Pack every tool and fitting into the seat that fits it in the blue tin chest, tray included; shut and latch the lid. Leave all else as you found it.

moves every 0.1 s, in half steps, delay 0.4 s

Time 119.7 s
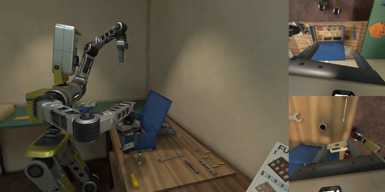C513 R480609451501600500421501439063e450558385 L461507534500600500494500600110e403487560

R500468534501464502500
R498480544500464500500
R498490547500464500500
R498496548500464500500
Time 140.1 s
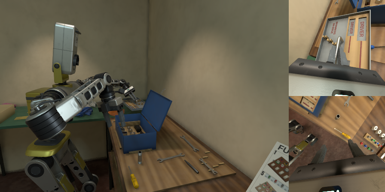C513 R468577429526597501586477455070e428548365 L478593619560565453420550466010e382554614

L458464407499512498500e451510485
L483474396500508500500
L506484392498506501500
L527494393
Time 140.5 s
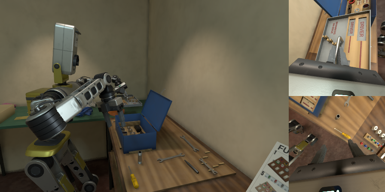C513 R468577429526597501586477455070e428548365 L459582604555565447417550475010e361555611

L541500397
L546504399500502500500
L549504400
L547504400
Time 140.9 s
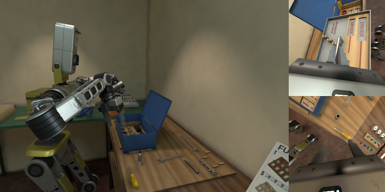C513 R468577429526597501586477455070e428548365 L458578584553565445416550478010e358555610

L546504399
L542504396499504498500
L537504394
L530504394
